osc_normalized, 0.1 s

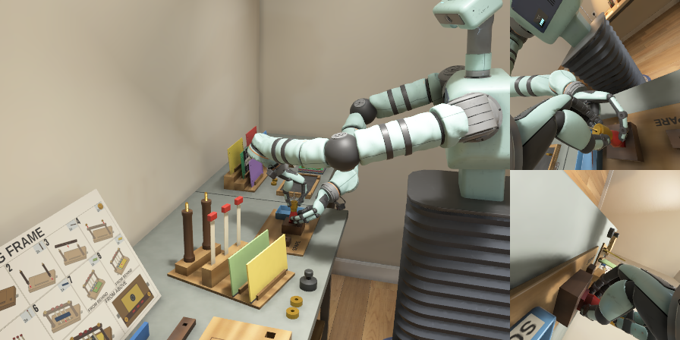R 490 129 50, 87 18 -46, -20 98 1, 19, tips 12 22 104, 17 54 106, 2 54 107. L 495 131 102, 0 -1 -100, 83 56 -1, 16, tips 13 -22 105, 17 -51 105, 3 -52 105. Base. Camera 202 1491 695, 28 -90 -33, -96 -30 0

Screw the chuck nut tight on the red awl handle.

[0.001, -0.003, 0.000, 0.000, 0.000, 0.000, 0.90, 0.000, 0.000, 0.000, 0.000, 0.000, 0.000, 0.000, 0.000, 0.000, 0.000, 0.000, 0.000, -0.001, -0.005, -0.319, 0.97, -0.004, -0.017, -0.005, 0.000, 0.000, 0.000, 0.000, 0.000, 0.000, 0.000, 0.000, 0.000]
